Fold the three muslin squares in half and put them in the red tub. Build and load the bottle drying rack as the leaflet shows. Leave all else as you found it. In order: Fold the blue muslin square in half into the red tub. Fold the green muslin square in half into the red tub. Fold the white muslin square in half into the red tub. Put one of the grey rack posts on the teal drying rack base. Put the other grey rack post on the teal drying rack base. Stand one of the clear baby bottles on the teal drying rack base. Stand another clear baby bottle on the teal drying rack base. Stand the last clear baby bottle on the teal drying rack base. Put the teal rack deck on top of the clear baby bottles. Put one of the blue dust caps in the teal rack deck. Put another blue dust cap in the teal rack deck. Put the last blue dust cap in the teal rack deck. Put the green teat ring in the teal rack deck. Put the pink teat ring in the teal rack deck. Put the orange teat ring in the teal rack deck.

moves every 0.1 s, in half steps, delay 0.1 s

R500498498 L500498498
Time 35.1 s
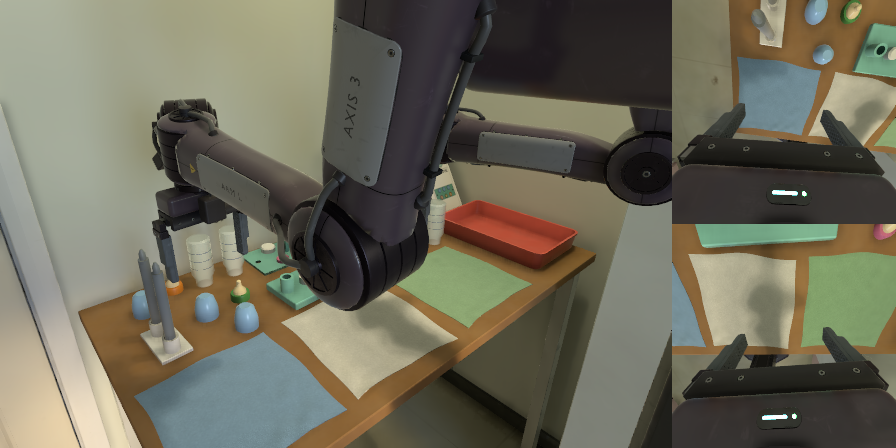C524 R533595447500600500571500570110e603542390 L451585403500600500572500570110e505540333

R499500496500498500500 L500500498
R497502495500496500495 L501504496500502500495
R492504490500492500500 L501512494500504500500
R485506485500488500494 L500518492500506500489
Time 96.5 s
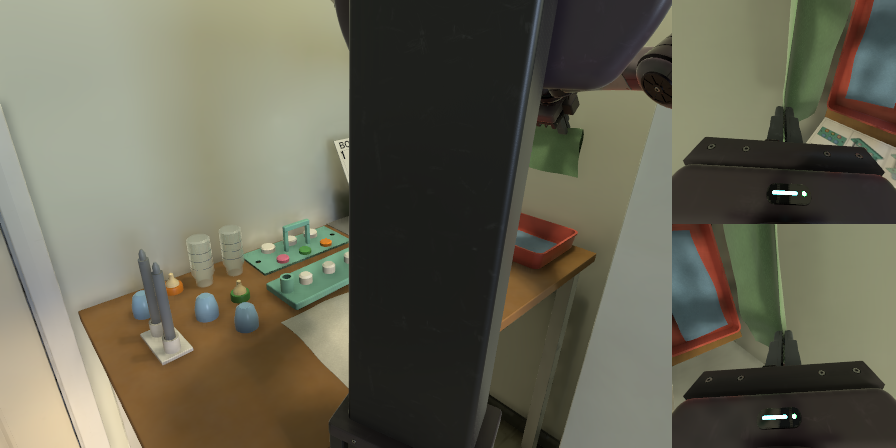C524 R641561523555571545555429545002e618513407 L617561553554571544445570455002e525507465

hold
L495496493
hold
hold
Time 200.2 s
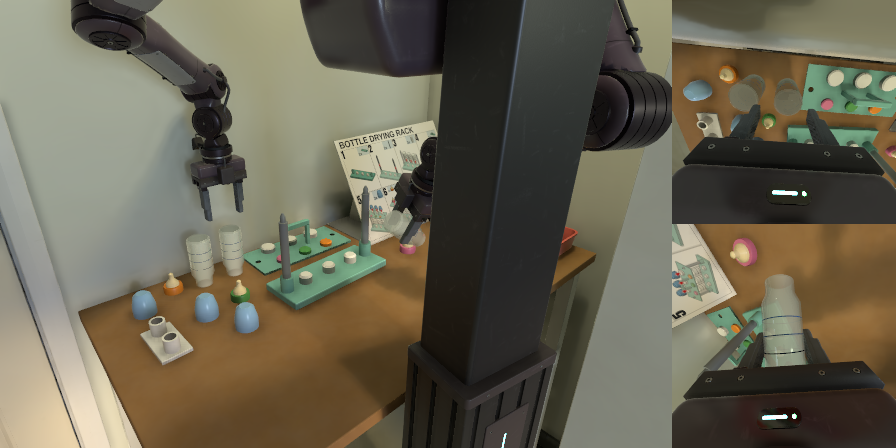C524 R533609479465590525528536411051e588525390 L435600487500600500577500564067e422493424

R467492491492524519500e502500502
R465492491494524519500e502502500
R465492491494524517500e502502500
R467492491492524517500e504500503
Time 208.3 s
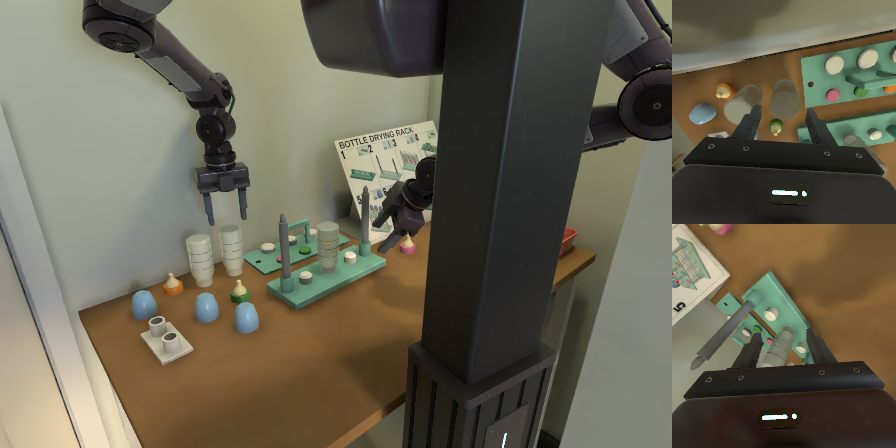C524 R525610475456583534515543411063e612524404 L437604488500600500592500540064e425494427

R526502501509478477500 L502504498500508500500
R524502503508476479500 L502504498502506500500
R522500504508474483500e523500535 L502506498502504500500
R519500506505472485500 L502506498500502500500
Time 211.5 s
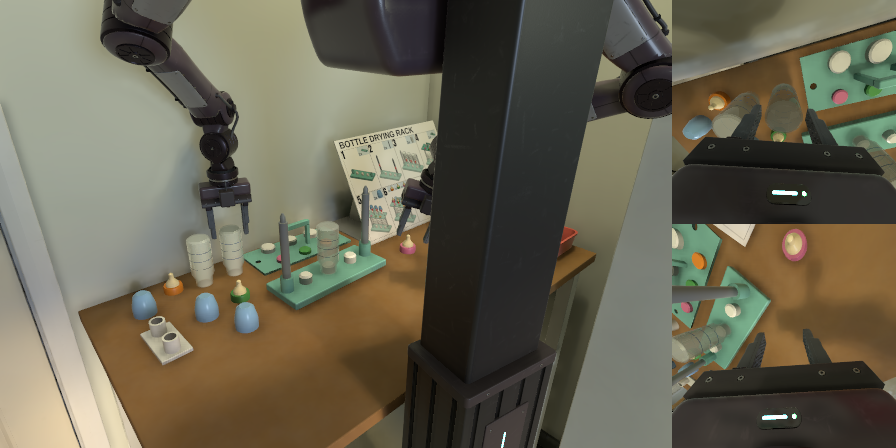C524 R544612480473596513596528491053e627521431 L437613488500600500594500534064e428498428

B500500500
Re484512476
Re472520449
Re465520442
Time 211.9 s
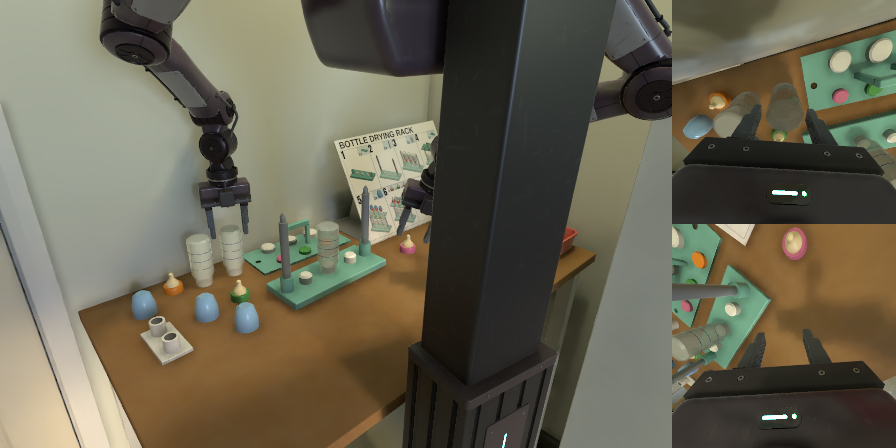C524 R544612481473596513596528491053e624523426 L437613488500600500594500534064e429499429

Re460518445
Re456518446
Re453518450
Re452514453
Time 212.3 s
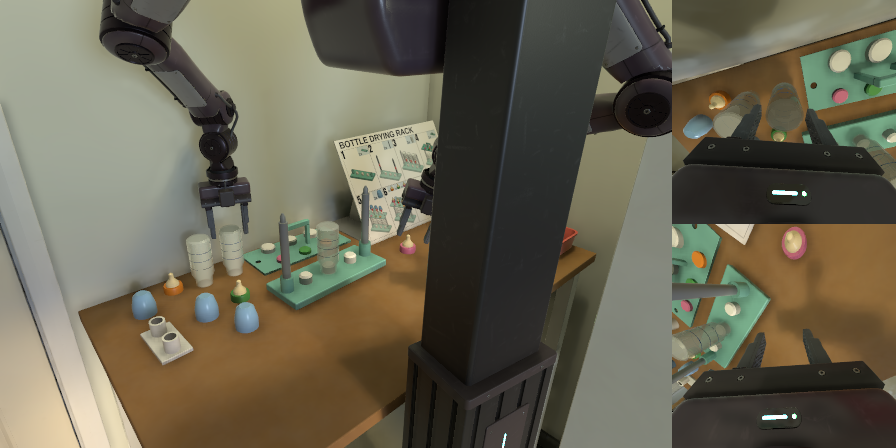C524 R544612480473595513596528491053e615527413 L437613488500600500594500534064e429499429

Re467508471
hold
hold
L503500496
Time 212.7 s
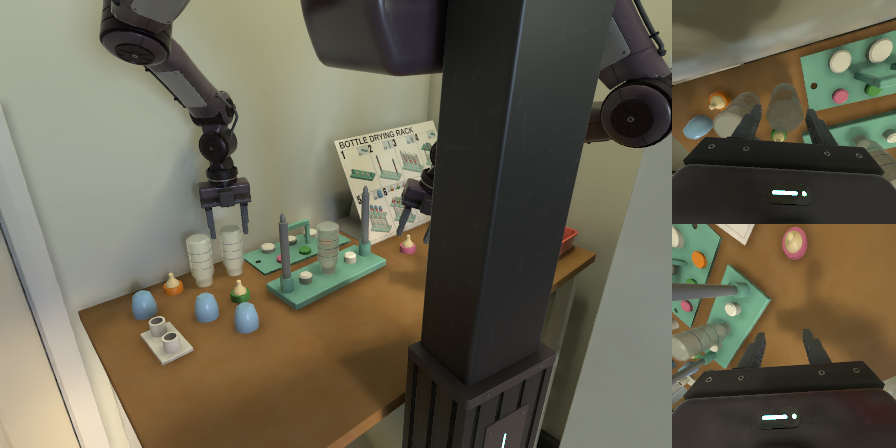C524 R543612480473596513596528491053e611527409 L437613488500600500594500534064e429498429

L500504498
L500510498
L503514496
L503514496
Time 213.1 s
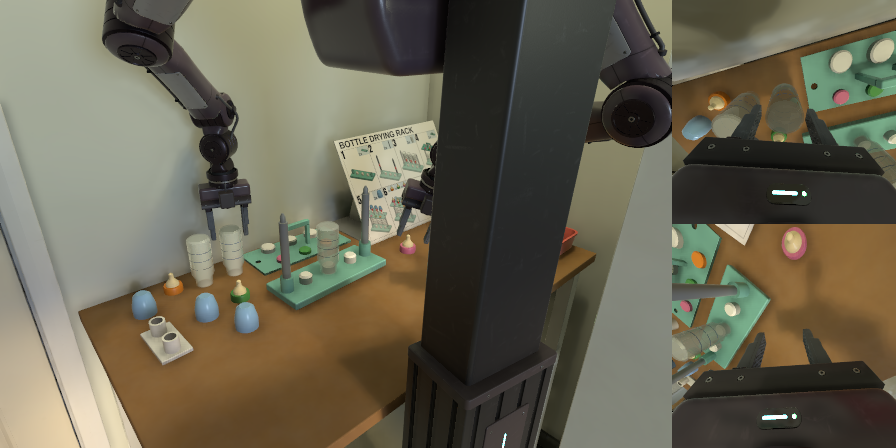C524 R544612480474596513596528491053e611527409 L437614488500600500594500534064e430499429

L503512496
L500510498
L500506498
hold
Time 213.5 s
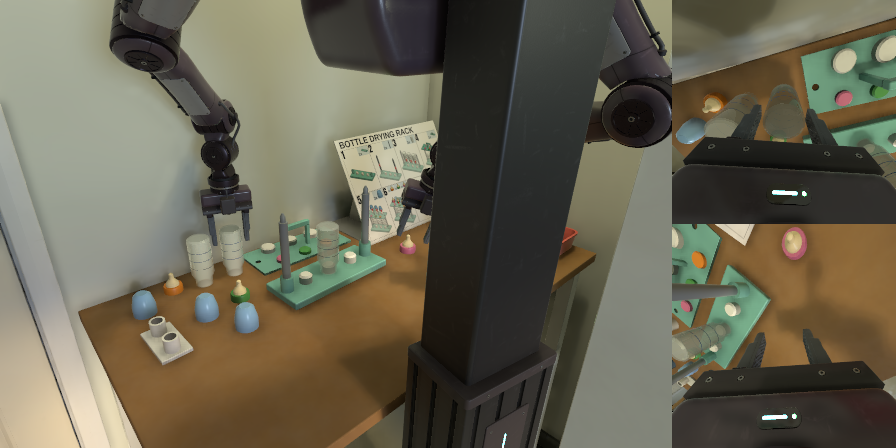C524 R544612480473596513596528491053e611527409 L437617488500600500594500534064e432501429

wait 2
L500498498500500500460
L500498498500500500460
L501500496500500500460
hold
L500498498502500500460
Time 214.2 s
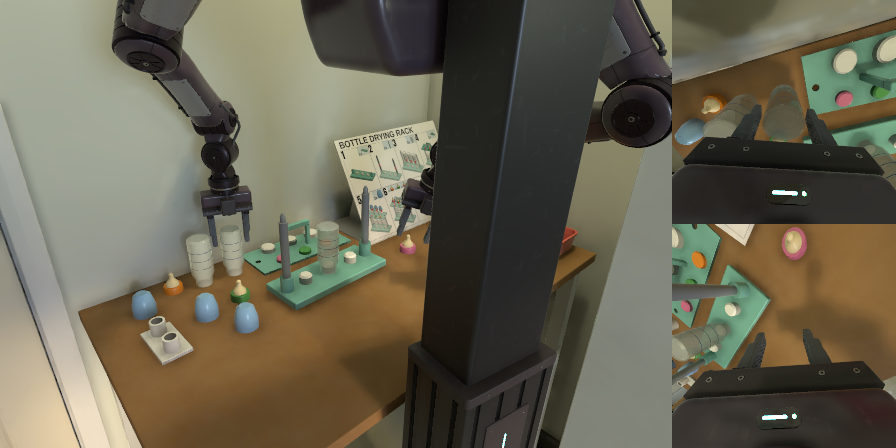C524 R544612480473596513596528491053e611527409 L437618487500600500594500534051e432502429

L500498498502500500490
L500498498500500500490
L500498498500500500490
hold
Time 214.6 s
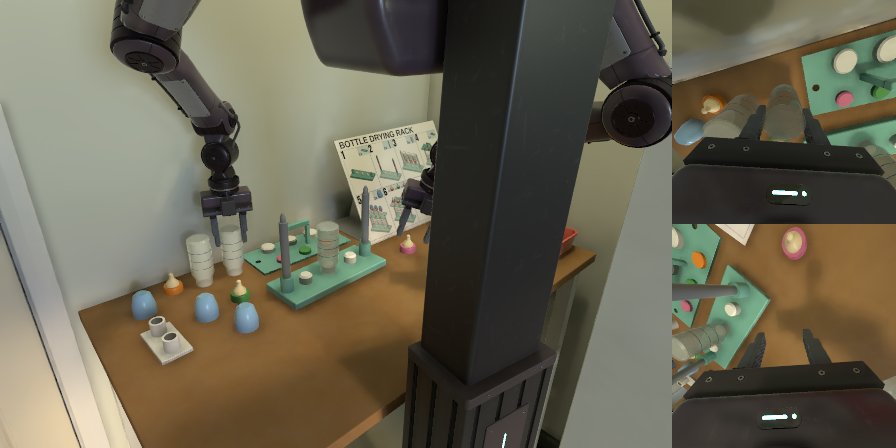C524 R544612480474596513596528491053e611527409 L437618488500600500594500534051e432502429

hold
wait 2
L501492496
L501484496
L503474496
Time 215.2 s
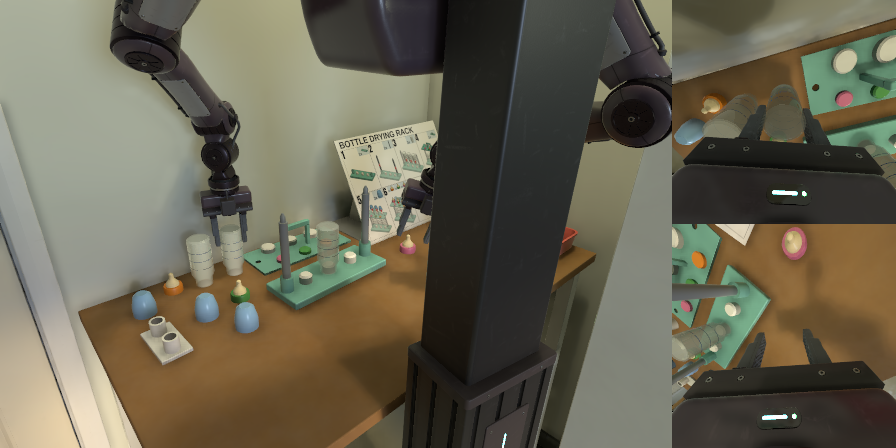C524 R544612480473596513596528491053e611527409 L437617487500600500594500534051e430501429

L503464496
L503454495
L503446495
L505442495498502500500
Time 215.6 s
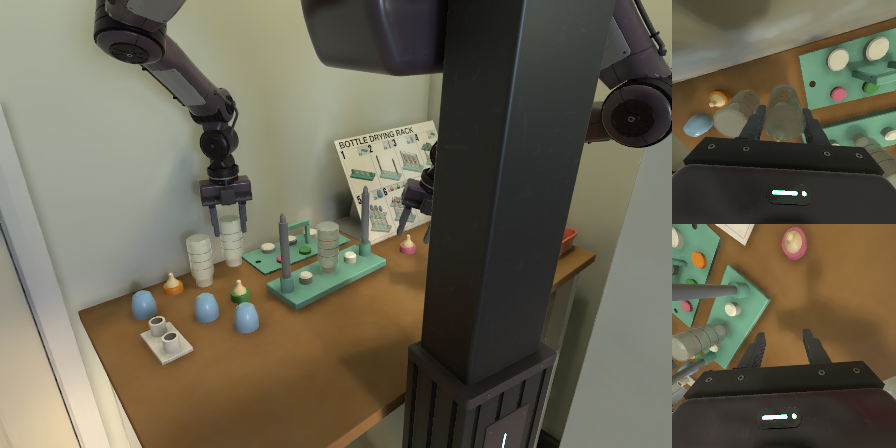C524 R544612480473596513596528491053e611527409 L438608487500600501594500534051e425496426

L511444496e484468499
L522452504500506500500
L534462511500510500500
L551474519498514500500
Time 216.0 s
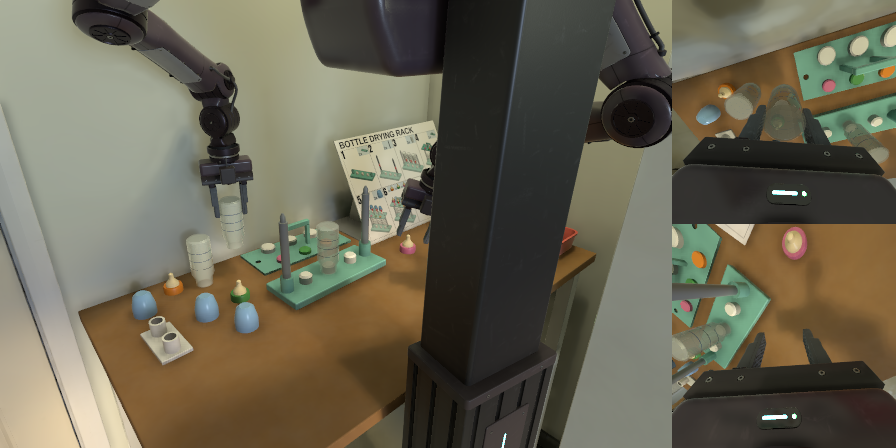C524 R543612480474596513596528491053e611527409 L441597487500600500595500530051e422490427

L564484525500518500500
L574492529500520500500
L579496533500522500500
L581496533500524500500e558502547
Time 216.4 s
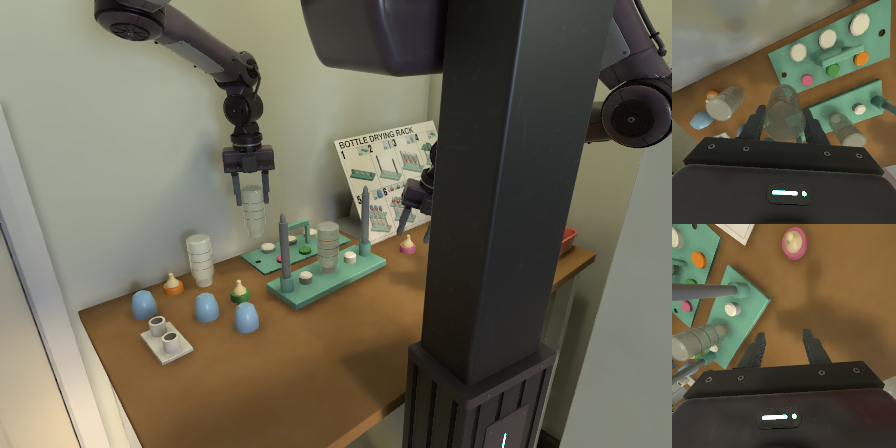C524 R544612480474596513596528491053e611527409 L456594494500600499599500517051e431491435

L579496533500524500500e564498548
L579496535502522500500e566498544
L579496533502522500500
L576494526500522500500
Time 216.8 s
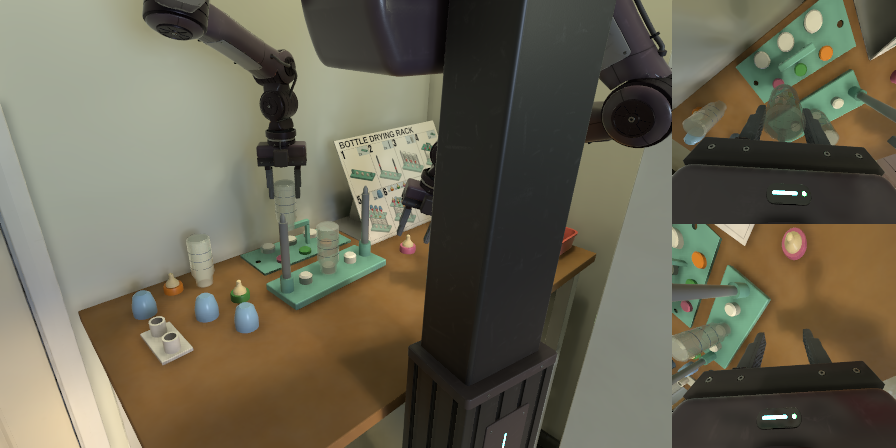C524 R544612480473596513596528491053e611527409 L474594502500600500600500499051e446491444

L572496517500518500500
L565498503502514500500
L559500490502512498500
L554502474500508498500
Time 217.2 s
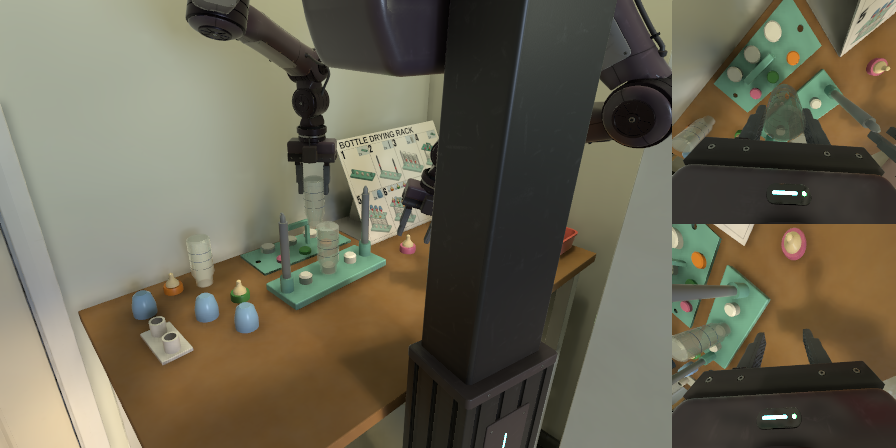C524 R544612480473596513596528491053e611527409 L490593505500600500599500485051e456492448

L550502465500504500500
L547502461500502500500
L545504460500502500500e506506499
L540508465500502500500e510504500
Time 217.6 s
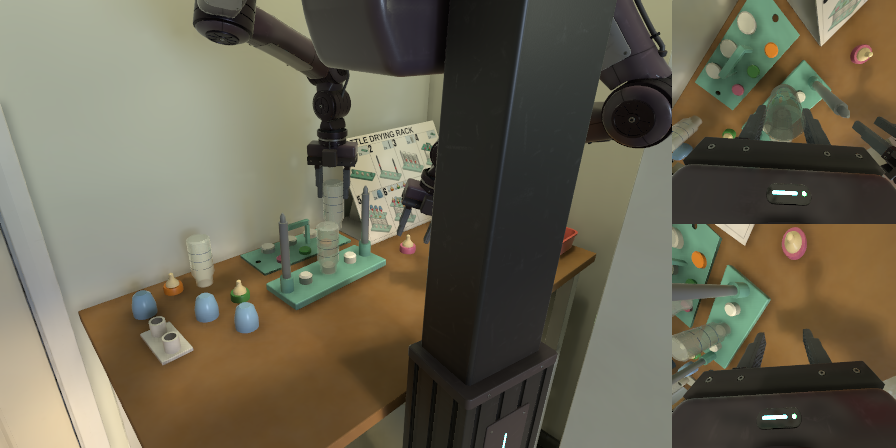C524 R544612480473596513596528491053e611527409 L501594498500600500598500482051e457493448

L533512470500502500500
L523518476
L515522485
L506526491
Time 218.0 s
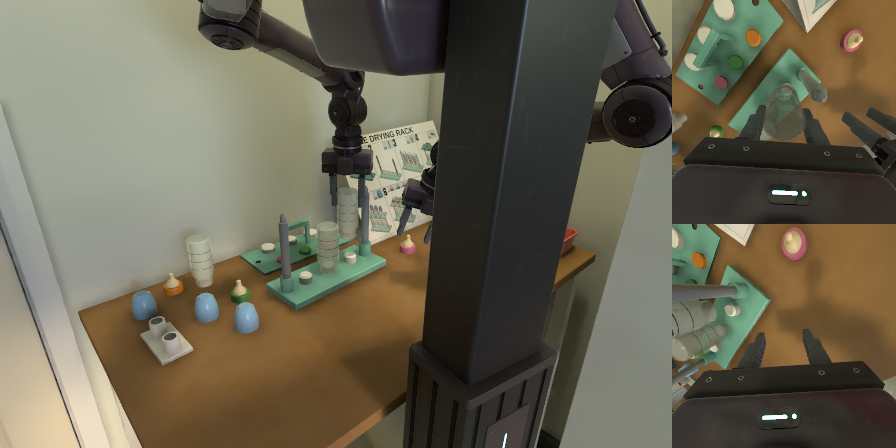C524 R544612480473596513596528491053e611527409 L508598492500600500598500481051e460496447

L501528496
L499526496
L498520498
L500514498
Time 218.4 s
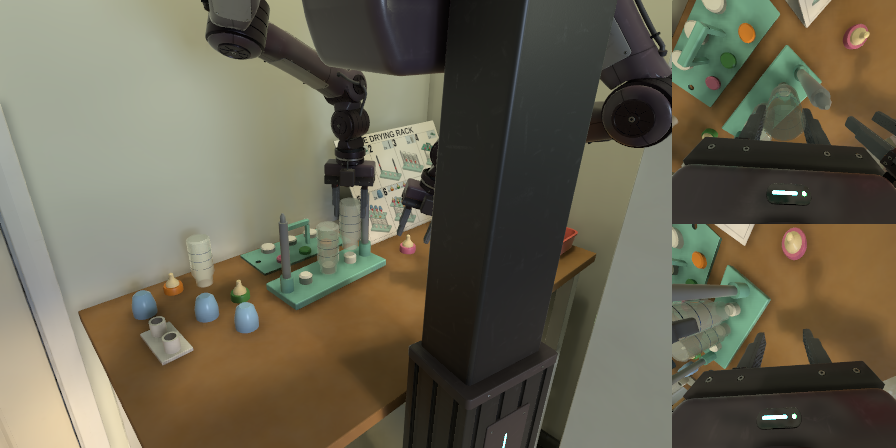C524 R544612480473596513596528491053e611527409 L508604492500600500598500481051e462499446

L501508496
hold
hold
L498498498
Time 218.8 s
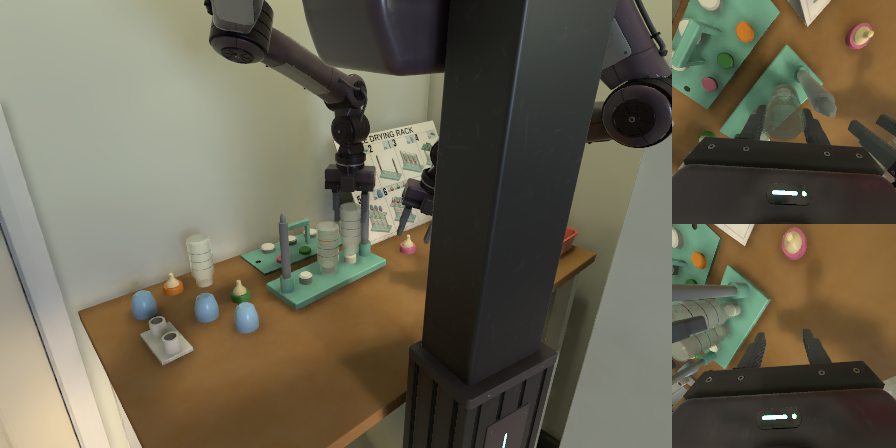C524 R544612480473596513596528491053e611527409 L508606492500600500598500481051e463500446

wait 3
L498500498
L496502497
L496504497
L496506497
L498508498
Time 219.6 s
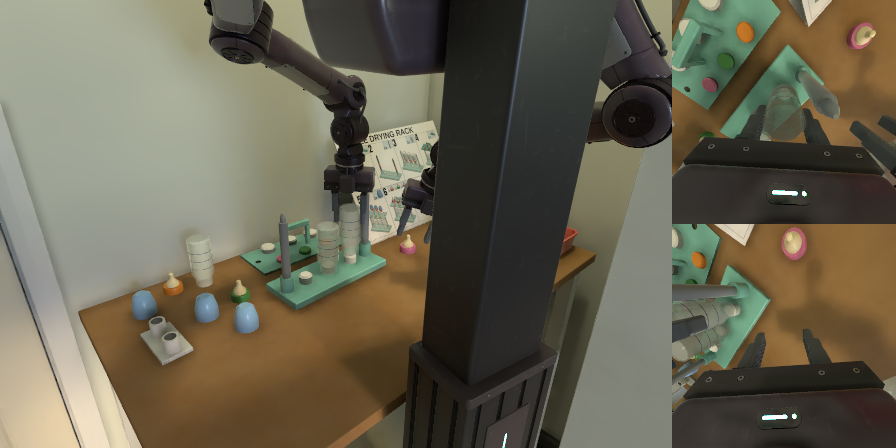C524 R544612480473596513596528491053e611527409 L508607492500600500598500481051e463500446

L498508498
L500508498
L499510496
L498512498
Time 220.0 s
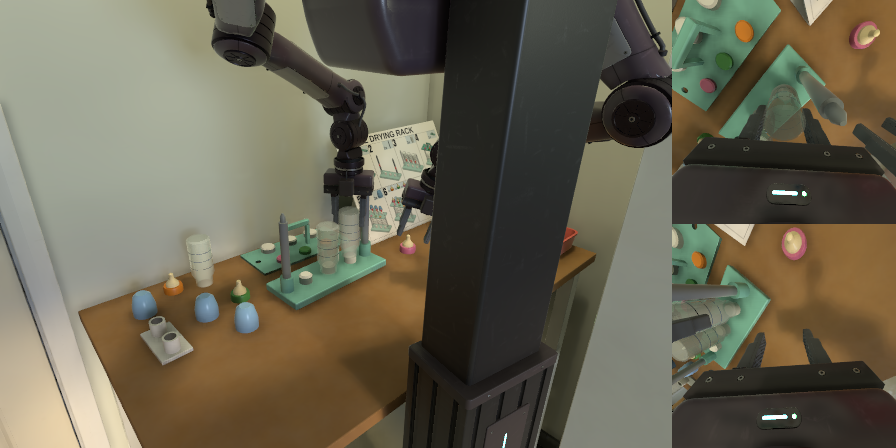C524 R544612480473596513596528491053e611527409 L508609492500600499598500481051e464502446

L498510500
L498508500
L498508500
L498510498
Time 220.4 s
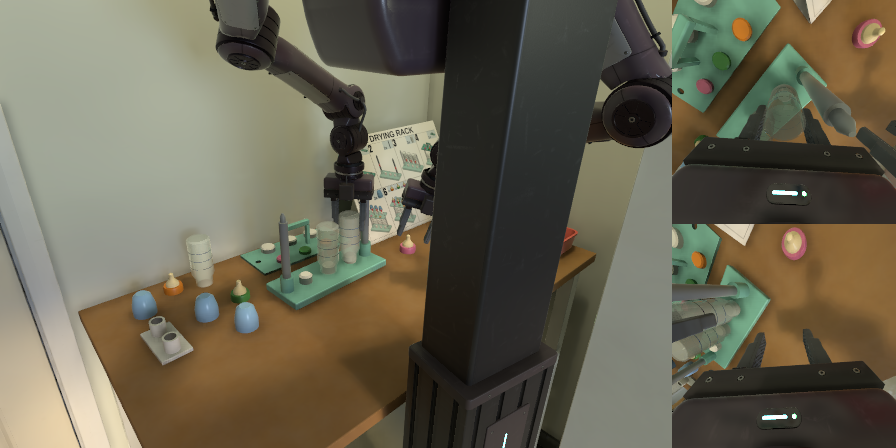C524 R544612480473596513596528491053e611527409 L508612492500600499598500481051e466503445

L498510498
L498508500
L498498498
hold
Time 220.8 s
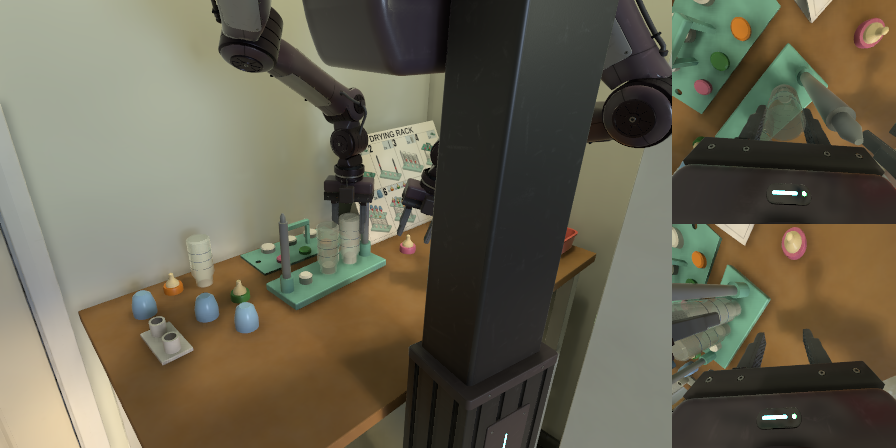C524 R544612480473596513596528491053e611527410 L508613492500600500598500481051e466503445

hold
hold
hold
hold
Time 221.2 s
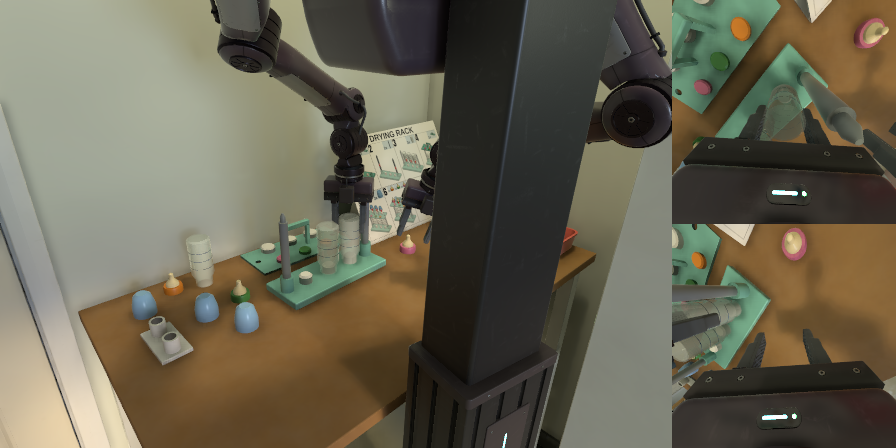C524 R544612481473596513596528491053e611527410 L508613492500600499598500481051e466503445

L498498500500502500515
hold
hold
hold
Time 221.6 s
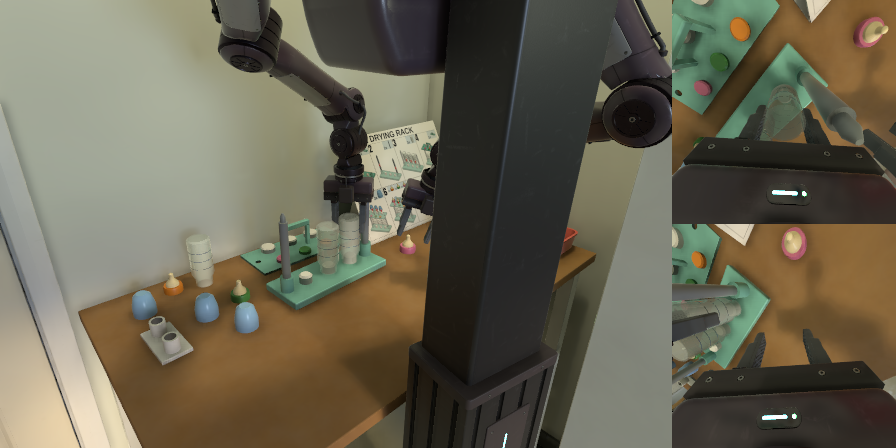C524 R544612480473596513596528491053e611527409 L507613492500600499598500480060e466503445

hold
hold
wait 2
L500492498
L500484498
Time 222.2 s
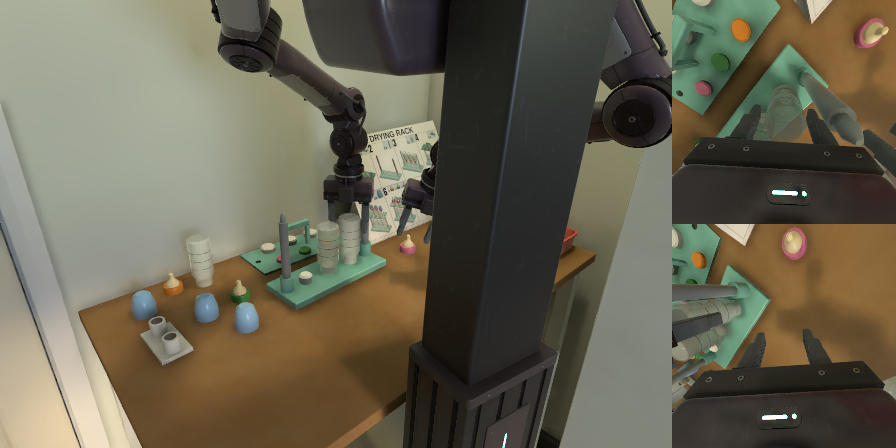C524 R544612480473596513596528491053e611527409 L507613492500600499598500480066e466503445

L499472496
L499460496
L496450497
L495448497500498500500
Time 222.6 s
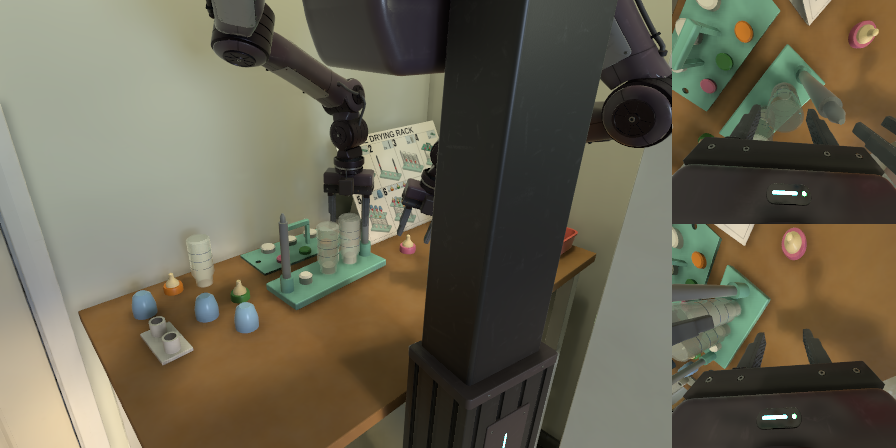C524 R544612480473596513596528491053e611527409 L507606492500600500598500480066e461499446

L482454496500496500500
L468464495500496500503
L446476493500492500500
L430488494500488500504e448486485
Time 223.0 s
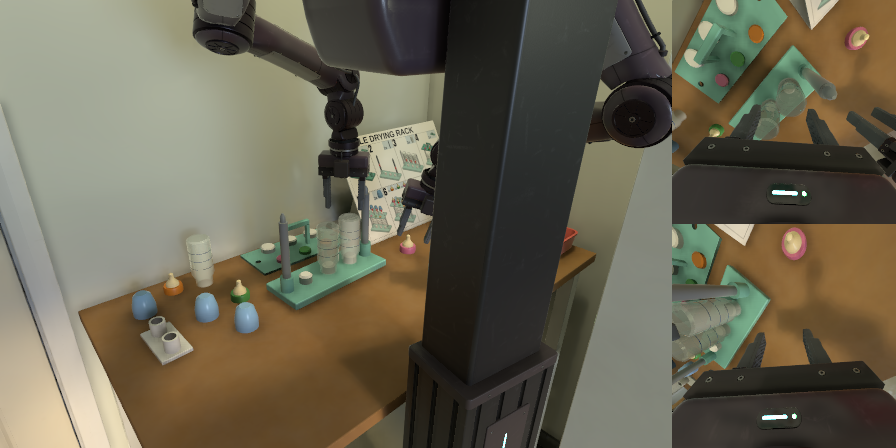C524 R544612480473596513596528491053e611527409 L502596492500600500599500483066e452496445

L420494494502488500500e445486480
L416498493502488500505e444490476
L414498490500486500500e446492473
L415498489500486500500e449492471
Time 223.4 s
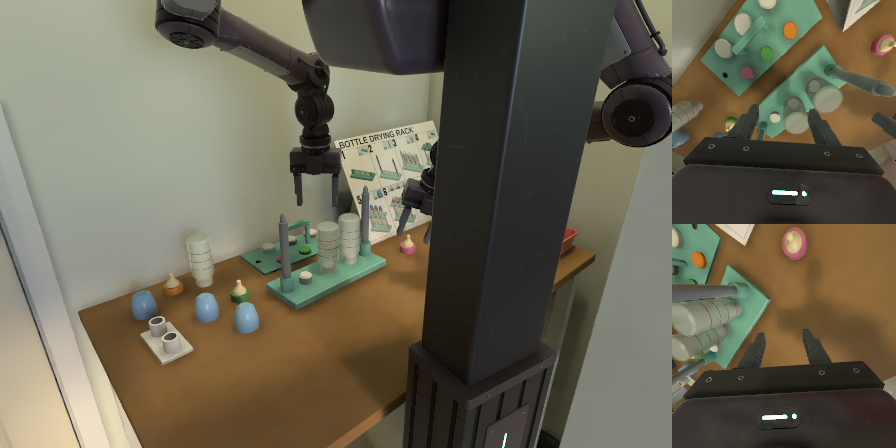C524 R544612480473596513596528491053e611527409 L486595491500600501600500492071e442493441

L415500487500484500500e452492468
L416504481500482500500e452496464
L415504476500482500500e455496462
L415506474500482500503e457496461
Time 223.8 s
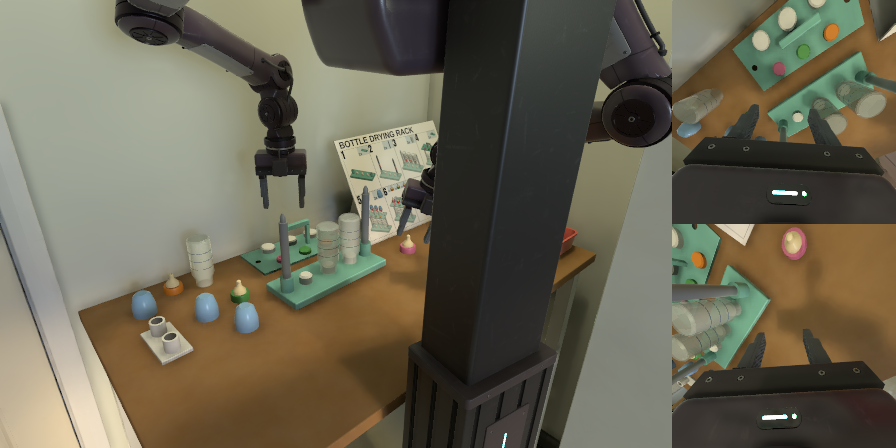C524 R544612480473596513596528491053e611527409 L465596488500600500600500506071e428492432

L416506472500482500500e459494459
L416506470500482500500e463496460
L418506471500480500500e467496461
L418508471500480500500e471496461
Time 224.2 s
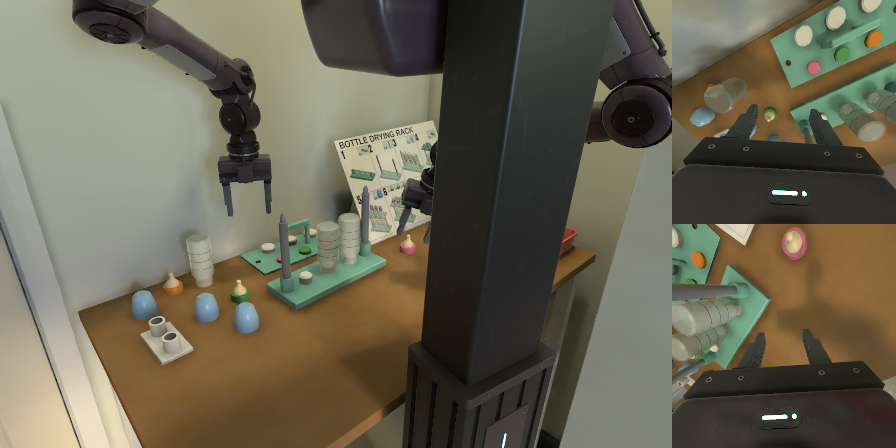C524 R544612480473596513596528491053e611527409 L446598482500600500598500520074e419491422

L418508473500482500500e475496462
L422508474500482500500e480498467
L433514476500484500500e487500475
L449520481500488500500
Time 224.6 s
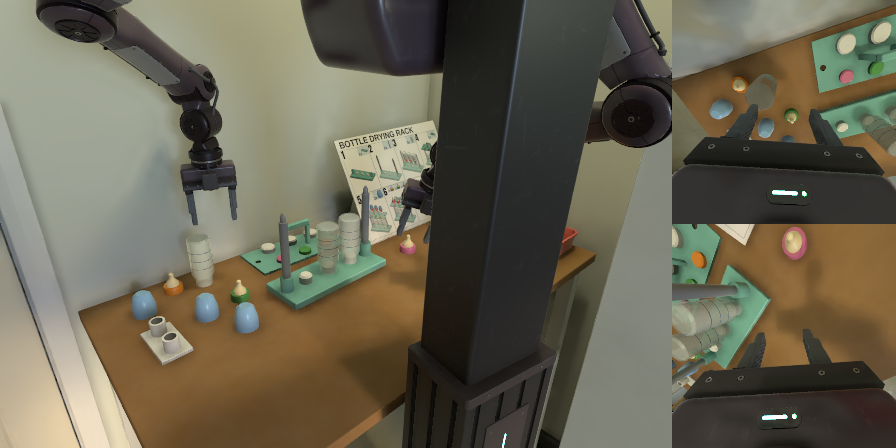C524 R543612480474596513596528491053e611527409 L428600477500600500594500534074e414490415

L470530488500492500500
L485536495
L496538497
L500534498
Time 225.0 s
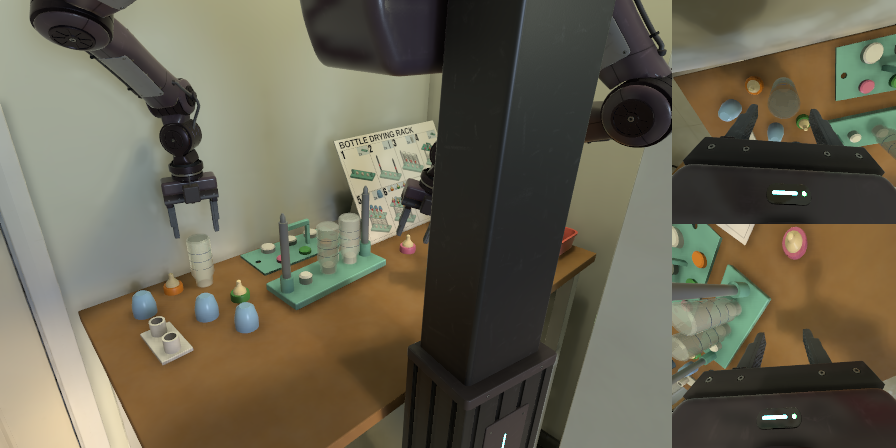C524 R543612480474596513596528491053e611527409 L421607475500600500592499539074e416494415

L502524498
L502514498
hold
hold
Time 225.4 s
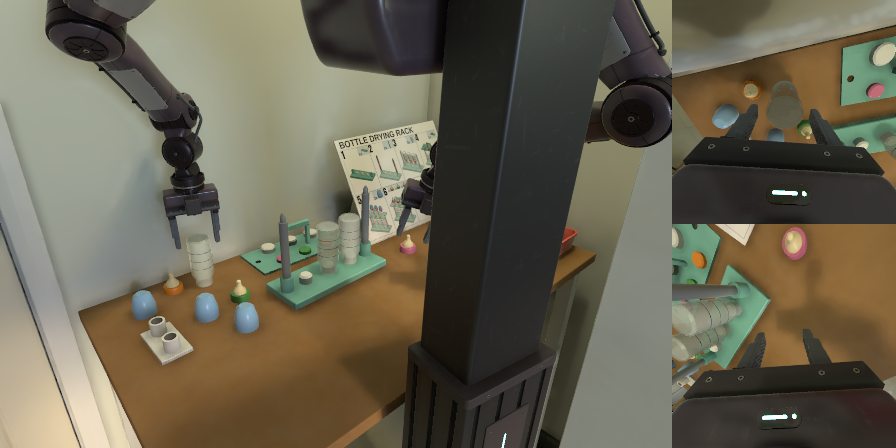C524 R543612480474596513596528491053e611527409 L422612475500600500592500539074e418497416

L500498498
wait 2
L500502498
L502506500500500500497
L502510500
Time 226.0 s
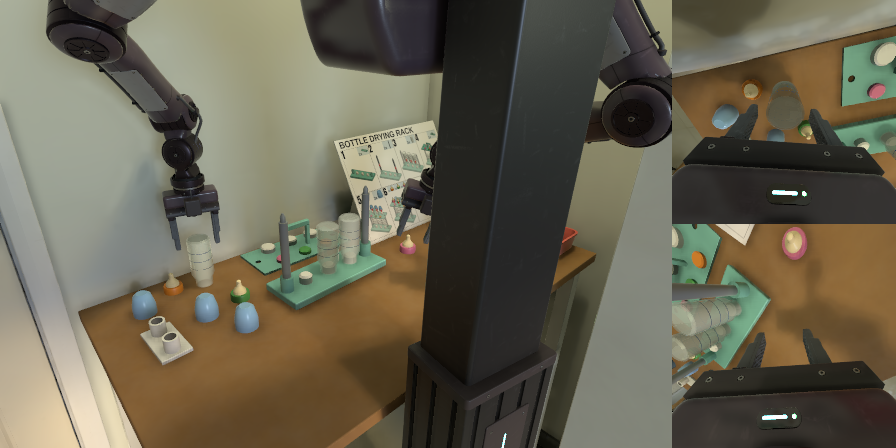C524 R543612480474596513596528491053e611527409 L421613475500600500592500539074e418497416

L500512500
L502514500500500500497
L502514502500500502497
L500512500
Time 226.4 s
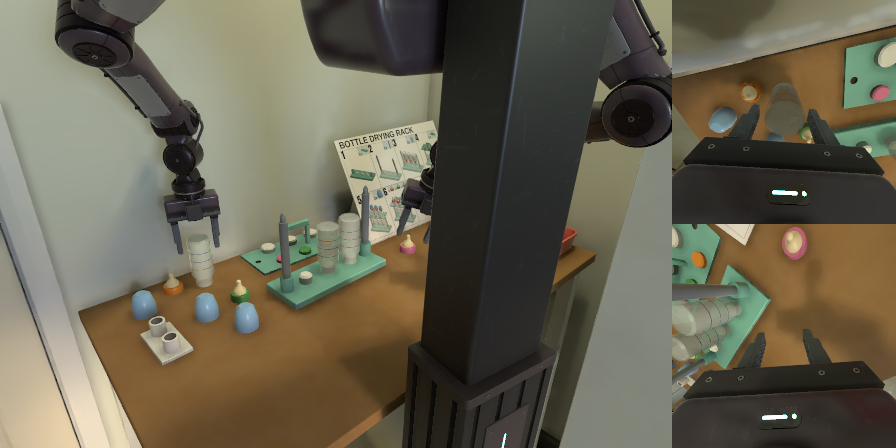C524 R543612480474596513596528491053e611527409 L422616475500600500592500539068e421499418

L500508498
hold
hold
hold
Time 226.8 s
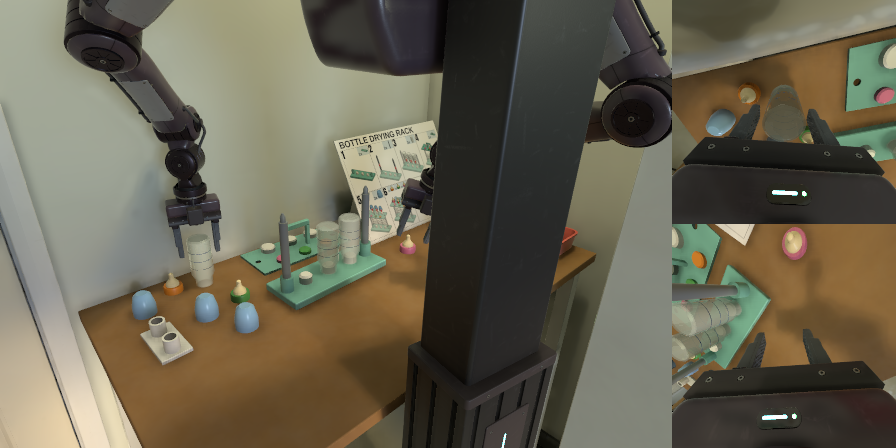C524 R543612480474596513596528491053e611527409 L421618475500600500592500539068e421500418

L500498500500500500460
L502498500500500500460
L502498498502500500460
hold
L501498496500498500460
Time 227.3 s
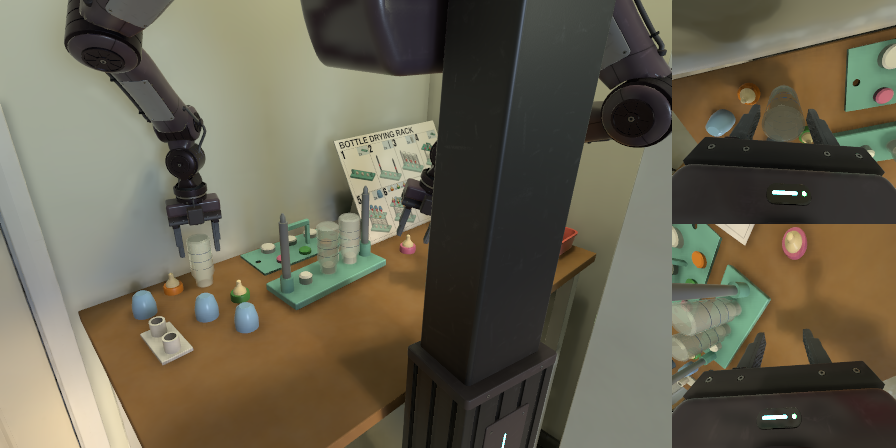C524 R543612480474596513596528491053e611527409 L421618476500600500592500539053e421500418

L500498498500500500490
L502498500500500500490
L502498498500500500490
hold
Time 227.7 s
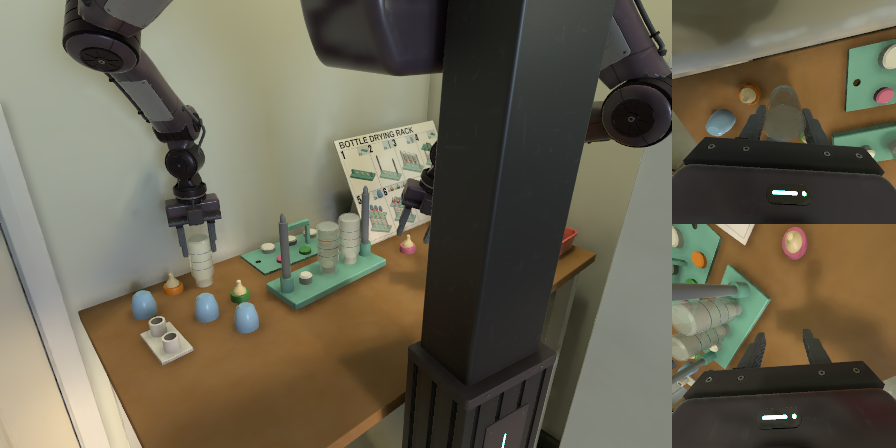C524 R543612480474596513596528491053e611527409 L422618476500600500592500539051e421500418

L500498498
hold
L500498498
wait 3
L502492498
L502486498500502500500
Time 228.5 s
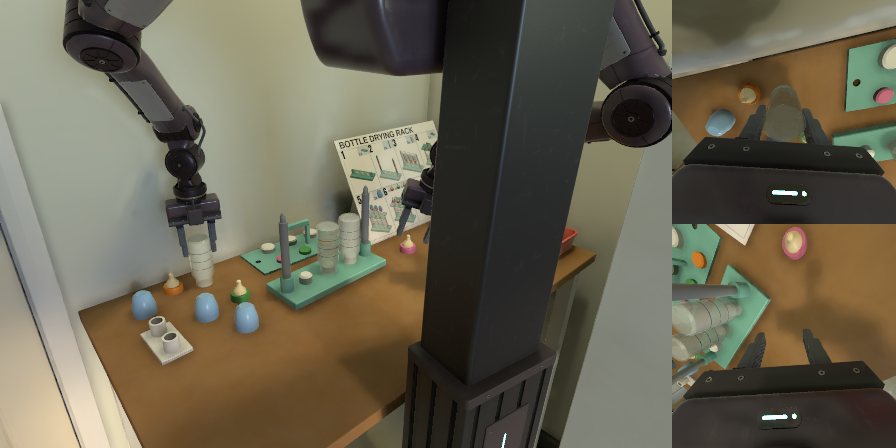C524 R543612480474596513596528491053e611527409 L422618475500600500592500539051e421500418

L503474496500504500500
L507464495500506500500
L507454495500508500500e481470494
L509448498500510500500e481464494
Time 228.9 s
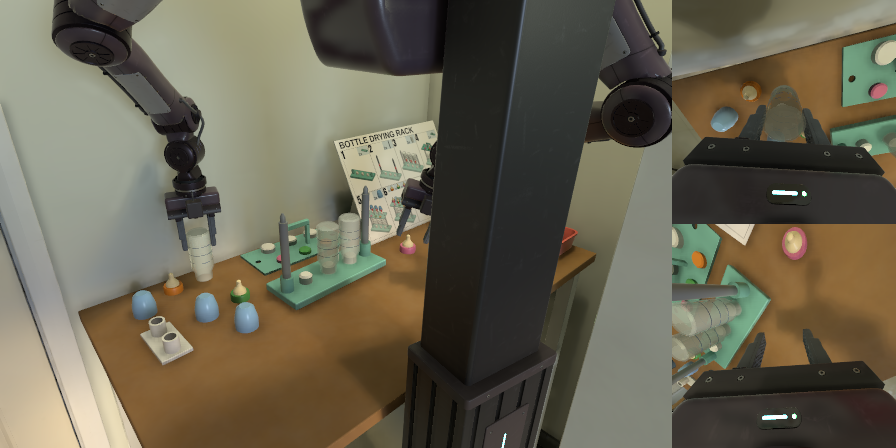C524 R543612480474596513596528491053e611527409 L422611475500600500594500535051e417495416

L513450497498512500500
L518454500498514500500
L526464503500518498500
L533474507500522498500
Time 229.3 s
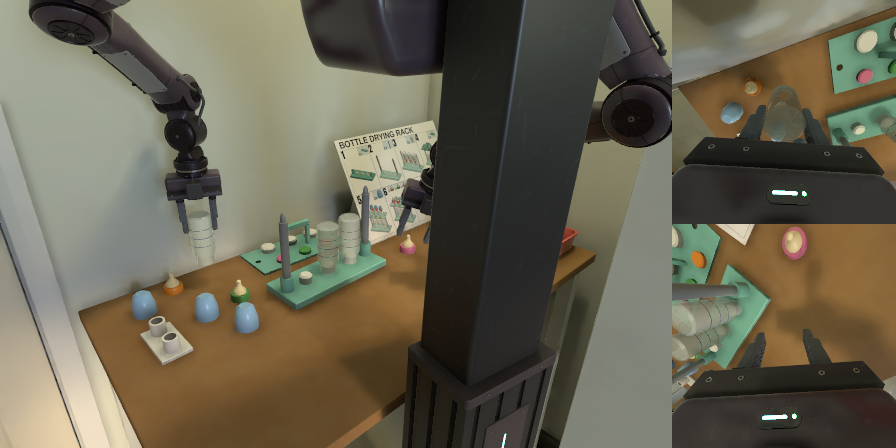C524 R543612480474596513596528491053e611527409 L425601475500600500597500526051e414489415

L541484508500528500500
L547490512500530500500
L549494510500530500500
L549494510500530500500
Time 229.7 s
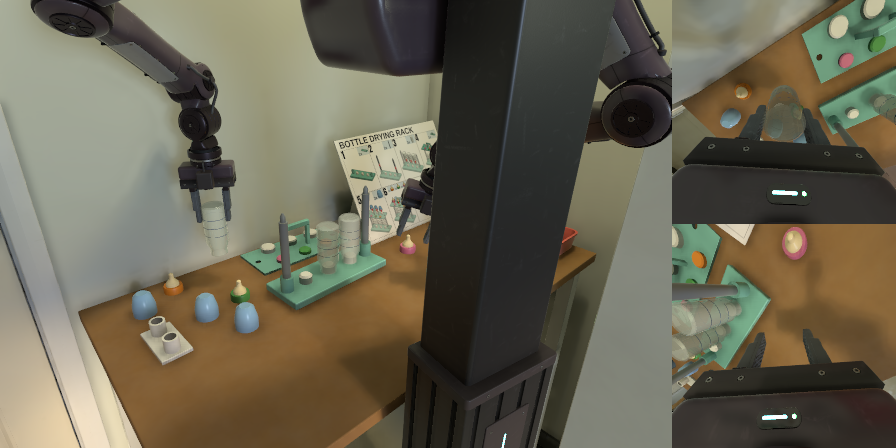C524 R543612480474596513596528491053e611527409 L435598478501600500600499504051e416488419

L549494512500532500500
L549494512500532500500e520492533
L549494512500530500500
L549494512500530500500
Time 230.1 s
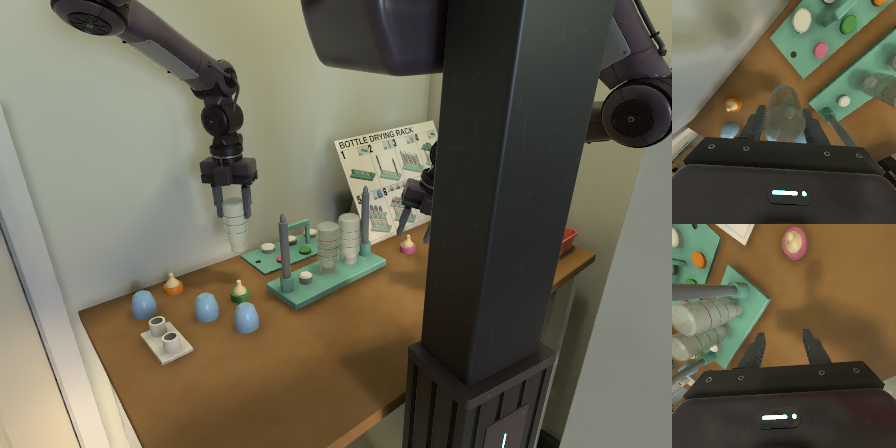C524 R543612480474596513596528491053e611527409 L445597481500600500598500480051e420487425

L549496512500532500500
L549494512502532500500
L547494508502530500500
L546496503500528500500
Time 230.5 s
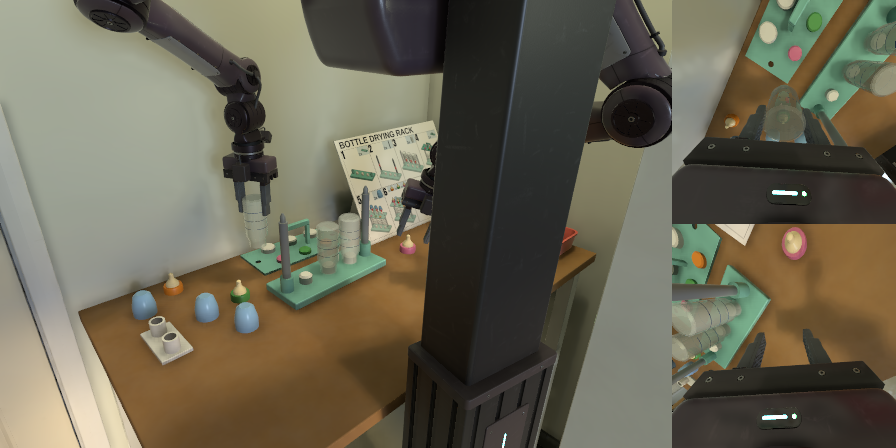C524 R544612480474596513596528491053e611527409 L456596484500600500590500457051e424487430

L548496496500526500500
L546496487500524500500
L546498477500520500500e512496513
L546500467500516500500
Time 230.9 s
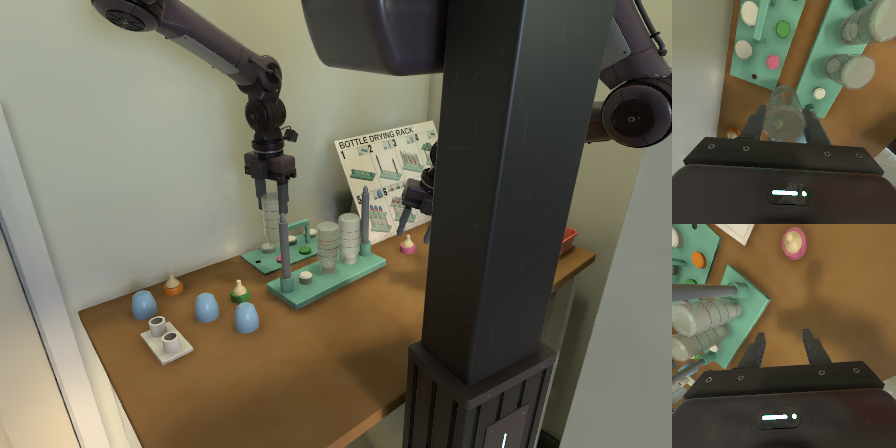C524 R544612480473596513596528491053e611527409 L467596482500600500580500440051e428486433

L545500460500516500500
L543500458500516500500
L539502461500514500500
L534506466500510500500
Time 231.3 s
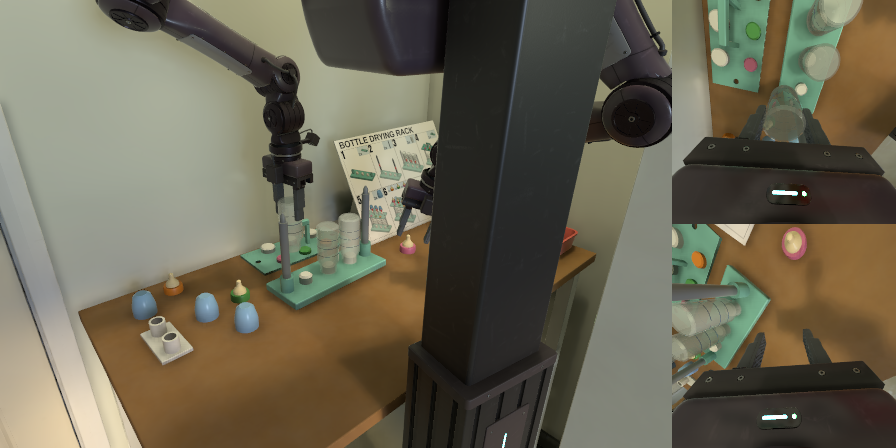C524 R544612480473596513596528491053e611527409 L477596474500600500572500430051e428488434

L528514473500508500500
L521520480500506500500
L511524488500504500500
L503526495e509510504
